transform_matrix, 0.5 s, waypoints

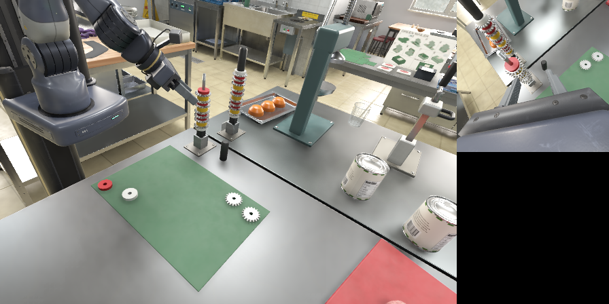R 493 93 216, 44 55 -71, 78 -63 0, 56. Base. Camera 859 -420 512, -32 73 -61, 87 48 11
matrix: 0.441 0.780 0.445 0.493 0.553 -0.626 0.550 0.093 0.707 0.003 -0.707 0.216; gripper: 0.056
base: 0.000 0.000 0.000

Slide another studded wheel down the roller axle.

matrix: 0.507 0.696 0.508 0.580 0.498 -0.718 0.487 0.043 0.704 0.007 -0.710 0.143
